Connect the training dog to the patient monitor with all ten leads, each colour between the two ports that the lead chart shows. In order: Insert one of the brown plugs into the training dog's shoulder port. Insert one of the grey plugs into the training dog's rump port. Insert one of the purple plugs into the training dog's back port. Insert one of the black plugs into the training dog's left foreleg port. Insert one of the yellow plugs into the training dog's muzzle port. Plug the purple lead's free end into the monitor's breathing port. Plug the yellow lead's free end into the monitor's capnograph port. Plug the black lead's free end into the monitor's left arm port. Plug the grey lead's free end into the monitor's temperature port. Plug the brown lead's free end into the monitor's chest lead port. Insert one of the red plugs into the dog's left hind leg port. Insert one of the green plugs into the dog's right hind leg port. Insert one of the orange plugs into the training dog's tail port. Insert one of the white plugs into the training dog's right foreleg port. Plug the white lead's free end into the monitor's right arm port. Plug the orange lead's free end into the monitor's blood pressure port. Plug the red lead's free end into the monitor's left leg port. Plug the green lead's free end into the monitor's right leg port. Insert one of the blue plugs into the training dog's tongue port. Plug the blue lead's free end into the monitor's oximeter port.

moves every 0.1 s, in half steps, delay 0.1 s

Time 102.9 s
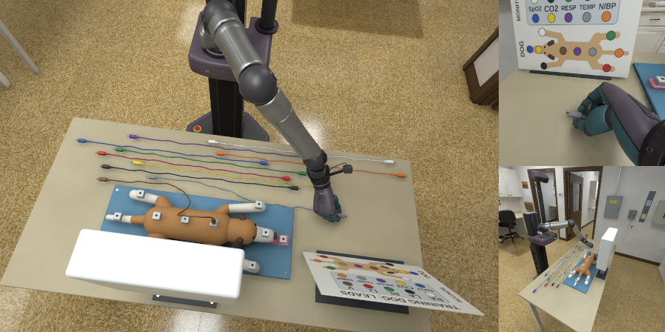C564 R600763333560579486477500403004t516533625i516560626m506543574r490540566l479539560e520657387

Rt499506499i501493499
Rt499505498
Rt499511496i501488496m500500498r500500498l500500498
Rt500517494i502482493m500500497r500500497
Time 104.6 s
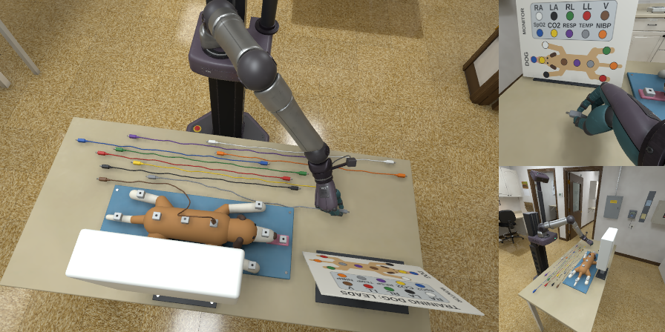C564 R596748333557581486478498402001t516535624i516558626m506545563r490542557l478541552e517641391

R406396509495490522500t501512497i501488496
R396402511494490524500t501514496i502486495
R392404509494490527500t502515495i503484494
R391406511494490527500t502517494i503483493l500500499
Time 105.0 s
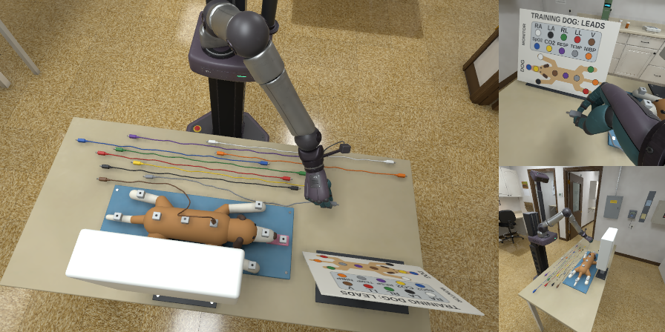C564 R579731334547587486484492402001t516535625i516558626m506545563r490543556l478541552e510622400

R389410514494490527500t502518494i503481493
R385420521493488528500
R381440530492488530500e459428573
R375462540491486532500
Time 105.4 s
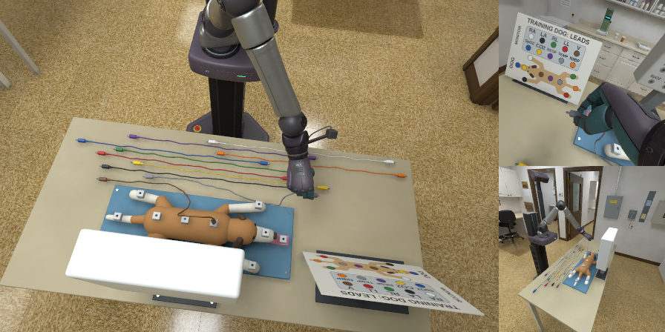C564 R561718337534593484492486401001t516536625i516558626m506545563r490543556l478541551e504607413

R370482549493488533500
R371492555493486533500t501516494i503483493
R370496556493486533500t502518493i504481492
R371498559491486534500t502516495i503484494
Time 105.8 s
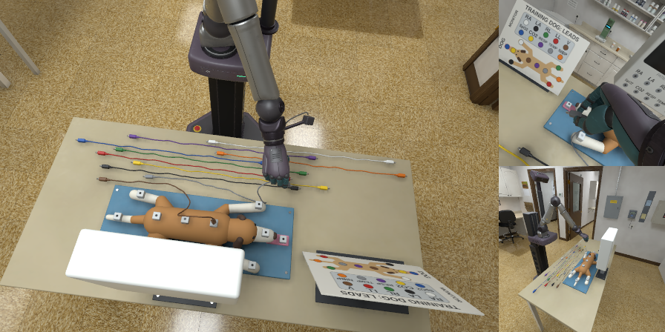C564 R539716345517597482503481402001t516535625i517558626m506545563r490543556l478541551e496599422

R370500558491488534500t501511497i501489497r500501499l500501500
R371500559491488532500t501509498i499491497
R372500557493488533500r500501500
R371500559493486533500t501509497r500500501l501500501
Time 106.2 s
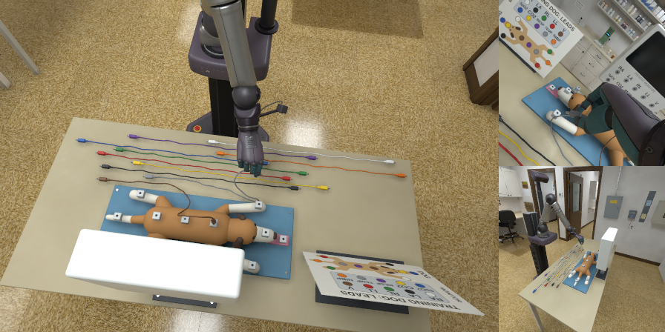C564 R517716354500597478514478403002t516535625i516558626m506545563r490544556l478542551e489595430

R371500559492486535500
R371500559491486532500
R370500556491488532500
R369500555492488535500
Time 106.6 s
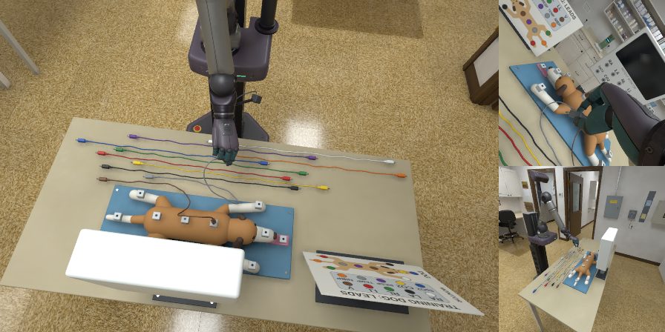C564 R495716363484595472526477406002t516535625i516558626m506545563r490543557l478542551e483592437

R376500530491486536500
R386502487491486536500
R400502440491486536500e462520461
R415502405491486536500e468530443
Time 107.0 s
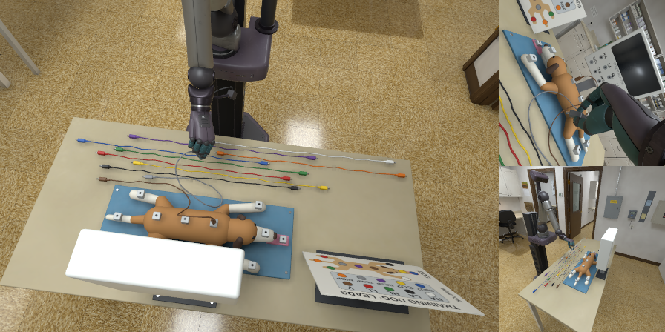C564 R473716361465587465539479410002t516535625i516558626m506545563r490543557l478542551e478593437

R425500388491486536500t502511497
R430498383490486538500t502512496i502488496
R429494385489484540500t502514496i502487495r500500499
R425490388488484542500t501516495i502485494
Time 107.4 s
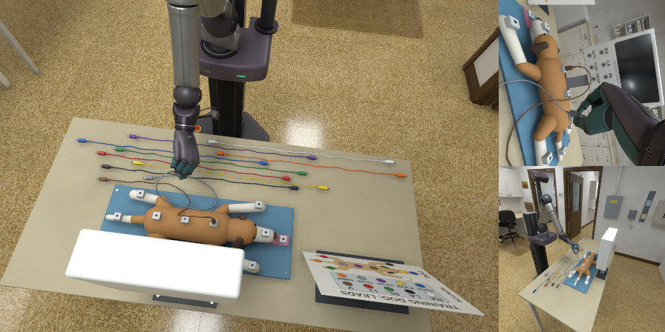C564 R462716343453578458549484414001t517535625i516558626m506545563r490543557l478542551e474599426

R424496394488484542500t501517494i502483493l500500499
R427512400488484542500t502519493i503482493
R442534420491486534500
R462556449492490523500
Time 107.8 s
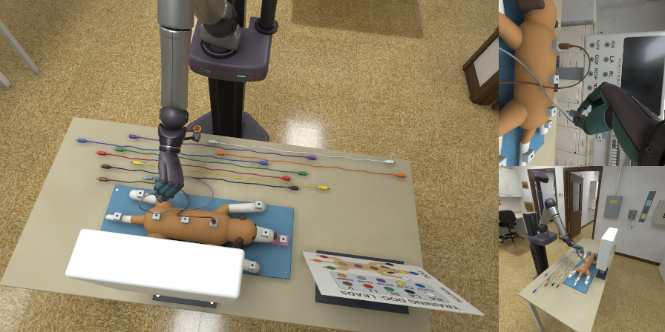C564 R450717326441563449559492420001t517536625i516558626m506545563r490543556l478542551e472607415

R480556478
R494538494
Rt500513496i502487495
Rt500508497i501491497
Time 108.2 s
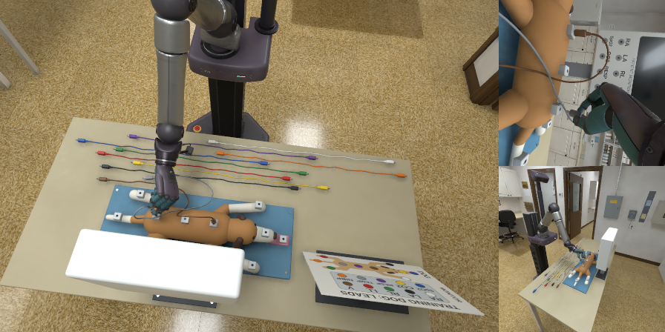C564 R447724322439559447562493422001t517536625i516558626m506545563r490543556l478542551e470613408

hold
Rl501500501
hold
hold
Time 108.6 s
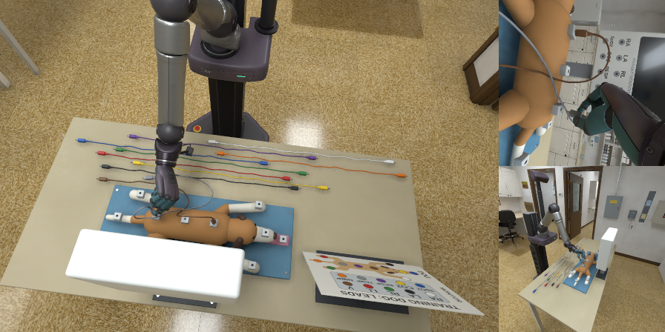C564 R447724322439559447562493422002t517535624i516558626m506545563r490543556l478542551e470614408

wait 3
R503508502
R505516503
R505520503
R501516503
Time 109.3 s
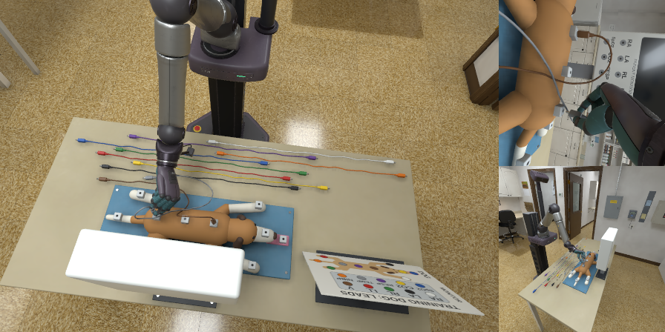C564 R448726322439559447562493422002t517535624i516558626m506545563r490543556l478542551e470615406

R499514502
R499512502
hold
Rt501511497i502489496
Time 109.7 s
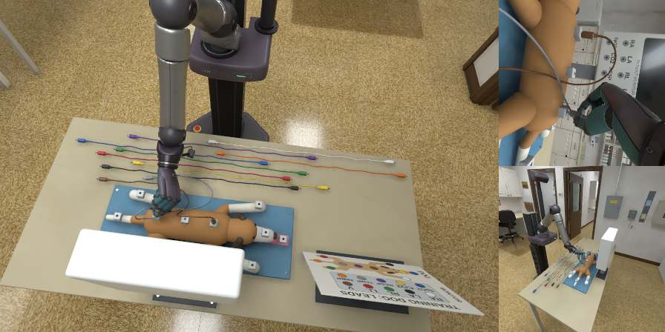C564 R448728322439558446562493422001t516535624i516558626m506545563r490543556l478542551e470616405

Rt502513497i502487496
Rt502514496i502485495
Rt503516495i503484494
Rt503517494i503481493
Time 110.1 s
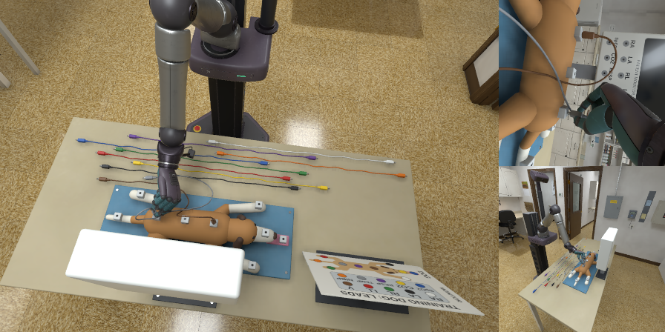C564 R448728322439558446562493422001t515536625i516558626m506545563r490543556l478542551e470617405

Rt504527489i505472487
Rt505535483i507465481
R498506503t506535482i508465480
R494510506i507464479
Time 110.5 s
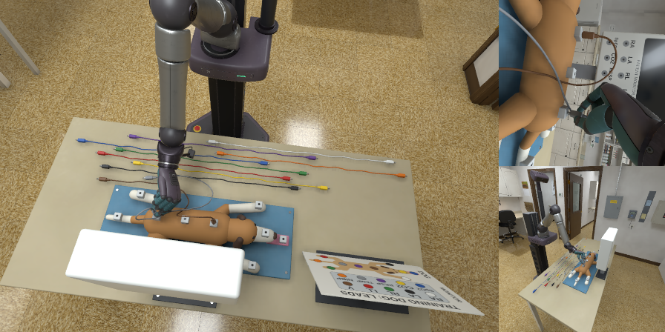C564 R448728322439558446562493422000t516537624i516558626m506545563r490543556l478542551e470617405

R492514510t506535482
R490518510
R489520512
R489520512
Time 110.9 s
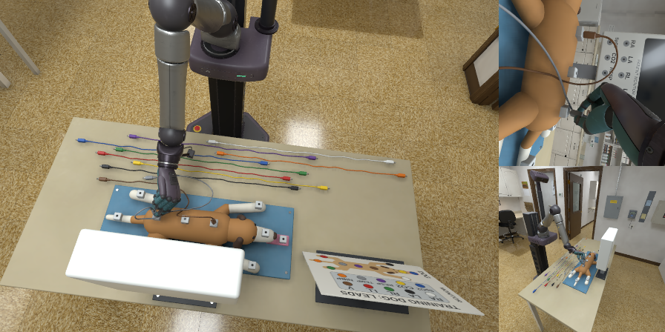C564 R447729323439558446562492422000t516537624i516558626m506545563r490543556l478542551e469617405

R491522509
R494522506t504534482
R496520503
R500520500
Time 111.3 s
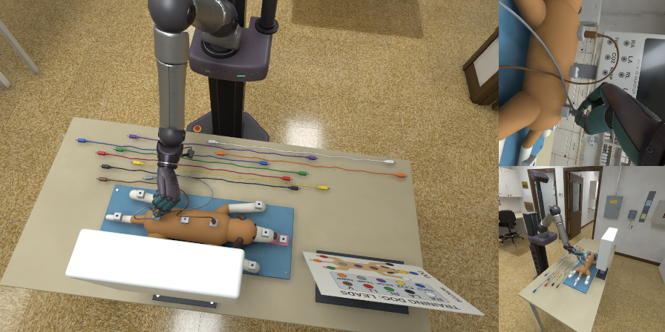C564 R447730323439558445562492422000t512539623i515560626m506545563r490543556l478542551e469618404

R498514499
R497508501
R496508503
hold
hold
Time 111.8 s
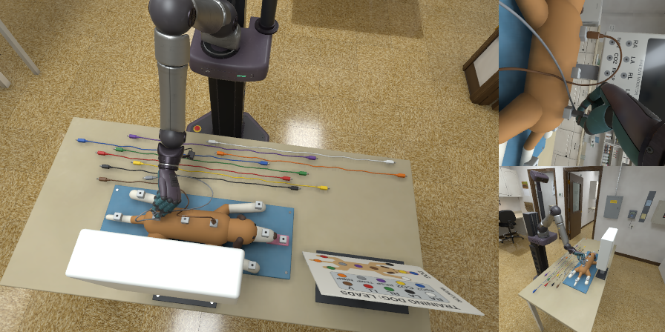C564 R448731323439558446562492422000t512539623i516559626m506545563r490543556l478542551e469619403

R496502503
R499498502t509533483
R499494502
R501490503
hold
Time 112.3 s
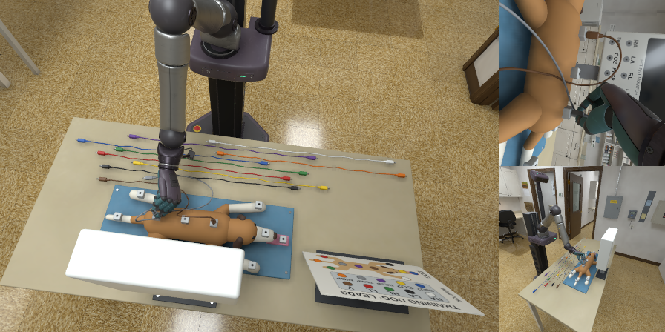C564 R448730323439559447562493422000t514538623i516559626m506545563r490543556l478542551e470618404

Rt507527488i506469485m500500499l500500499
hold
Rt507531485i507466482
Rt507534482i508463480
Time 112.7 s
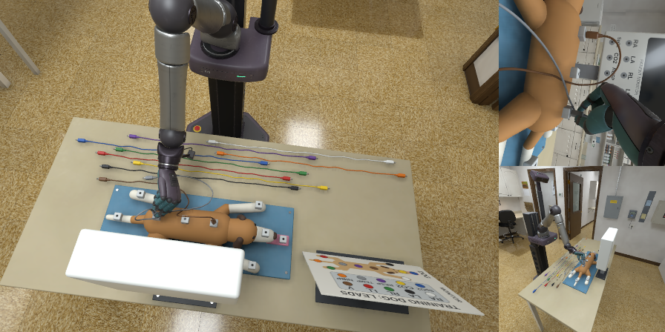C564 R448730323439559447562493422000t515537624i516559626m506545562r490543556l478542550e470618404

Rt507535482
R502494501t503519493i503480492
Rt499500500i500501500
Rt500498500i500502500
Rt500496500i500504500
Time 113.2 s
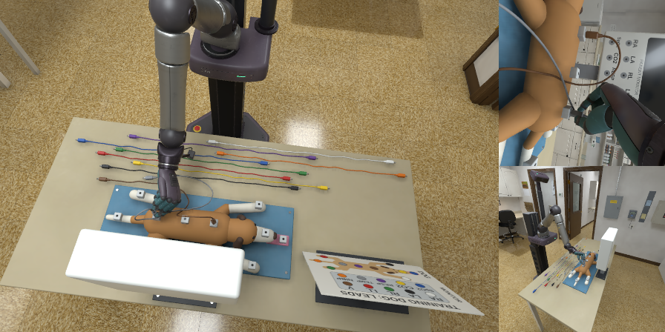C564 R448729322439559447562493422002t515536625i515560626m506545562r490543556l478542550e470617404

Rt500492499i499508499m500500502r500499502l500499501
Rt500492500i499507499m500500504r500497504l501498505
Rt500495500i499503499m500499508r500499505l500498504
Rm500499505r500499503l501498506
